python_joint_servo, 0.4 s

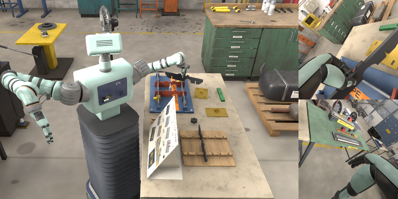R joints 91 147 -71 135 134 -73 33, 256 -428 356, 0 0 -100, 100 0 0, 81, tips 13 -10 103, 18 89 104, 3 90 105. L joints -46 30 75 118 82 -131 113, -51 669 153, 7 -6 -100, 49 -87 9, 0, tips 13 -31 105, 18 -43 104, 3 -43 103. Torso joints 319. Base. Camera 1233 -571 1151, -67 48 -57, 58 81 0
right.servo_j([1.587, 2.564, -1.236, 2.357, 2.339, -1.281, 0.567])
right.gripper.move(0.081)
right.move_thumb(0.013, -0.010, 0.103)
right.move_index(0.018, 0.089, 0.104)
right.move_middle(0.003, 0.090, 0.105)
left.servo_j([-0.807, 0.532, 1.313, 2.054, 1.429, -2.292, 1.976])
left.gripper.move(0.000)
left.move_thumb(0.013, -0.031, 0.105)
left.move_index(0.018, -0.043, 0.104)
left.move_middle(0.003, -0.043, 0.103)
torso.move(0.319)
base.move(0.000, 0.000, 0.000)

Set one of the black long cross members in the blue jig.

right.servo_j([1.587, 2.563, -1.240, 2.356, 2.335, -1.278, 0.566])
left.servo_j([-0.860, 0.456, 1.460, 1.890, 1.357, -2.202, 1.839])
left.move_thumb(0.016, -0.060, 0.091)
left.move_index(0.016, -0.028, 0.096)
left.move_middle(0.004, -0.034, 0.097)
